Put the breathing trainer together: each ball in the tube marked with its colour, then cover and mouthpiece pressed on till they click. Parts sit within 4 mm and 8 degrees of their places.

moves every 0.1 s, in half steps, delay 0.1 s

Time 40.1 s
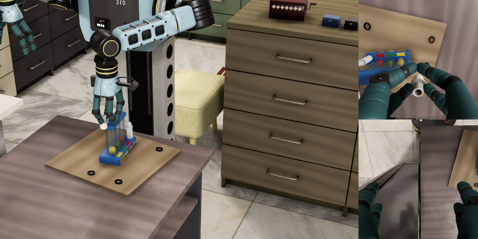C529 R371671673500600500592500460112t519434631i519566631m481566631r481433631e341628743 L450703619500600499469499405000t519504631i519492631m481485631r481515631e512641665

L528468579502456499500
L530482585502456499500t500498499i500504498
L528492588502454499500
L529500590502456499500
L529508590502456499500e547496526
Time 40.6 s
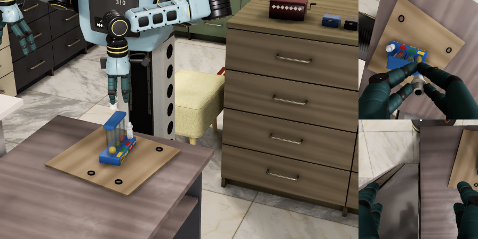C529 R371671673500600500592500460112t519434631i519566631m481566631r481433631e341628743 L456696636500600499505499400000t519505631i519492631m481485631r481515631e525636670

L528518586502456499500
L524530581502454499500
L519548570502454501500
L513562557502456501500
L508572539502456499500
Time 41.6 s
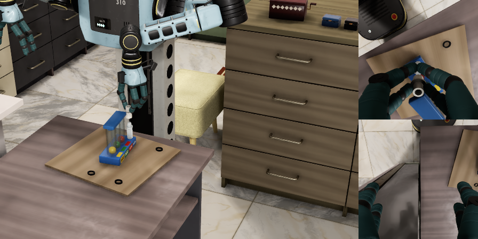C529 R371672673500600500592500460112t519434631i519566631m481566631r481433631e341628743 L463716660500600500565500424000t519505631i519492631m481485631r481515631e536643673

hold
hold
hold
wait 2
L502502501
L503504503
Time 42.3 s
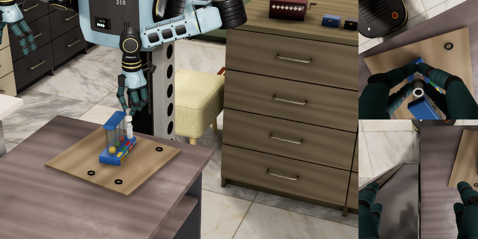C529 R371671673500600500592500460112t519434631i519566631m481566631r481433631e341628743 L463718660500600500567499426000t519505631i519492630m481485631r481515631e535643673

L503508503
L501510504
L501514502
L501514502
L500516500
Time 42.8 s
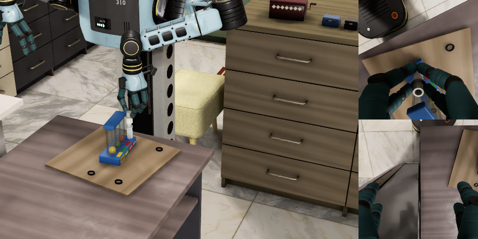C529 R371671673500600500592500460112t519434631i519566631m481566631r481433631e341628743 L463721660500600500567500426000t519505631i519492630m481485631r481515631e536644673

L501516502
L501522502m500504499
L501528502m500504499e500516494
L502530501502500499500e498524492
L502534501r500495499e498526492
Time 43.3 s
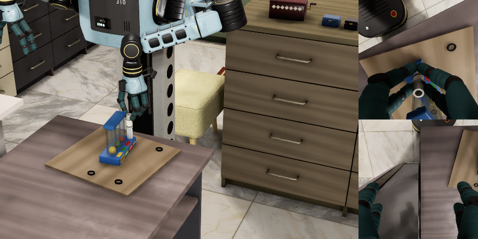C529 R371671674500600500592500460112t519434631i519566631m481566631r481433631e341628743 L463723660499600498567499425000t519505631i519492630m481486630r481515630e535645672

L502530499
L502526501
hold
hold
L502512501
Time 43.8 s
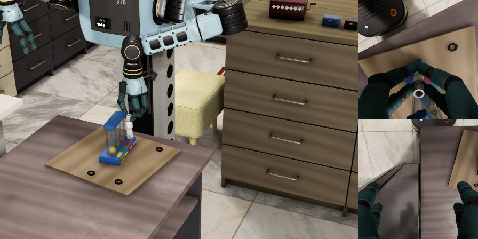C529 R370671674500600500592500460112t519434631i519566631m481566631r481433631e341628742 L463724660499600498567499425000t519505631i519492630m481486629r481516629e536648672

L502502501
L502492501
L502486501
L503486503
L501490504
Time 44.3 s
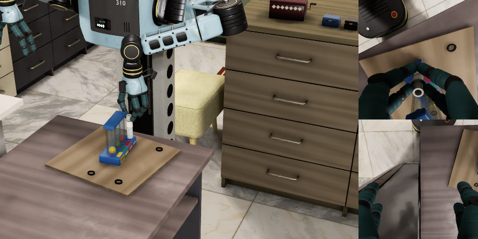C529 R370672673500600500592500460112t519434631i519566631m481566631r481433631e341628743 L463723660500600500567500425000t519505631i519492630m481485631r481515631e536648672

hold
hold
hold
hold
hold
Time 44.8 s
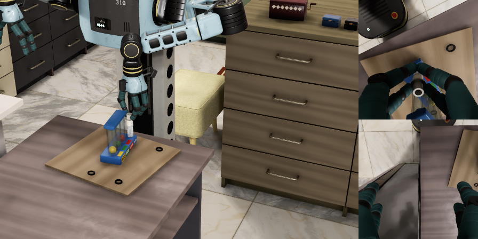C529 R371671673500600500592500460112t519434631i519566631m481566631r481433631e341628743 L463722660500600500567500426000t519505631i519492630m481485631r481515631e536647672

hold
hold
L501504502
L501510502
L501510502
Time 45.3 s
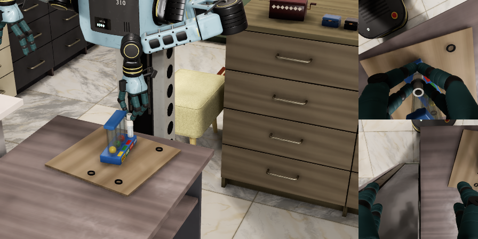C529 R371671673500600500592500460112t519434631i519566631m481566631r481433631e341628743 L463722660500600500567500425000t519505631i519492630m481485631r481515631e536647672

hold
hold
hold
hold
Lt500502500i500500499m500503499r500497499
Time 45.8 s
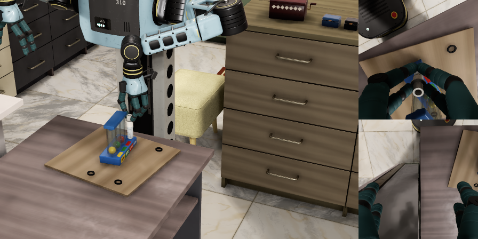C529 R371671673500600500592500460112t519434631i519566631m481566631r481433631e341628743 L463723660500600500567500425000t519505631i519492630m481485631r481515631e536648672

Lt500511501i500492501m500498500r500502500
Lt500517501i500486501m500494500r500506500
Lt500515500i500487501m500493500r500506500
Lm500494500r500506500
Lt500503500r500503500
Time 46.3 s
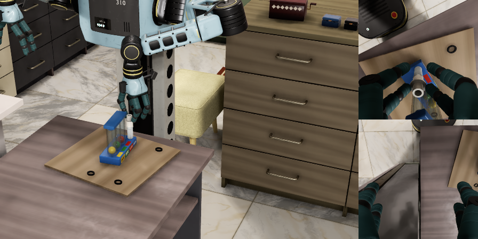C529 R371672673500600500592500460112t519434631i519566631m481566631r481433631e341628743 L463724660500600500567500425026t519521631i519479631m481480631r481520631e536648672

Li500499500m500499500r500501500
L499498502
L499482502t500499500
L499458504i500501500
L500432513
L499416525
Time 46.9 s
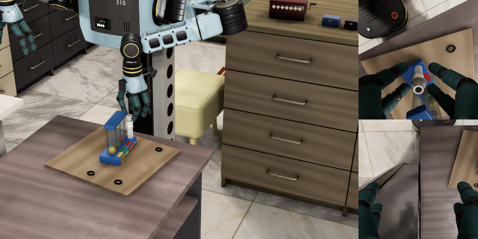C529 R371672673500600500592500460112t519434631i519566631m481566631r481433631e341628743 L463721660500600500567500426029t519522631i519477631m481478631r481522631e536647673

L497410538e508468514
L494412550e506466513
L495424554e499468511
L494436550
L496450543
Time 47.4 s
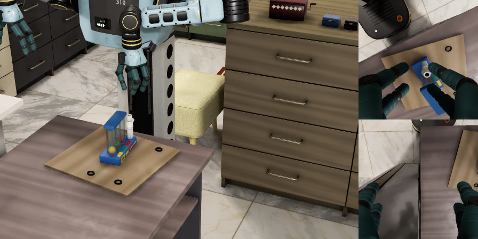C529 R371671673500600500592500460112t519434631i519566631m481566631r481433631e341628743 L462701669500600499567500426028t519522631i519478631m481478631r481522631e538641676

L498462534
L498476521
hold
hold
hold
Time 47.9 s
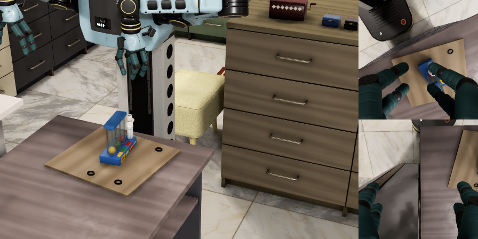C529 R371671673500600500592500460112t519434631i519566631m481566631r481433631e341628743 L462694675500600500567500425028t519522631i519478631m481478631r481522631e538637677

hold
hold
hold
L499500504
hold
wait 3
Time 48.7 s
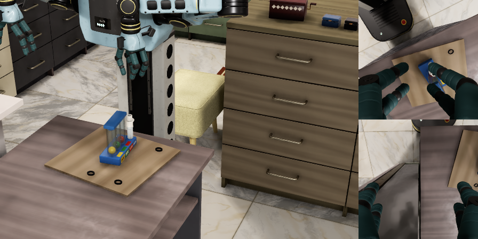C529 R371671673500600500592500460112t519434631i519566631m481566631r481433631e341628743 L461694675500600500567500426028t519522631i519478631m481478631r481522631e538637677

hold
hold
hold
hold
hold
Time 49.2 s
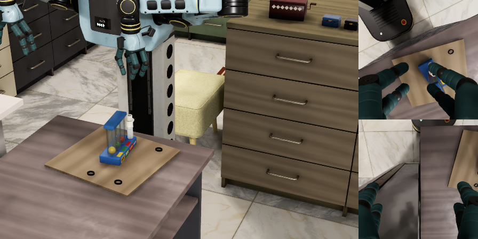C529 R371671673500600500592500460112t519434631i519566631m481566631r481433631e341628743 L461694675500600500567500426028t519522631i519478631m481478631r481522631e538637677

done
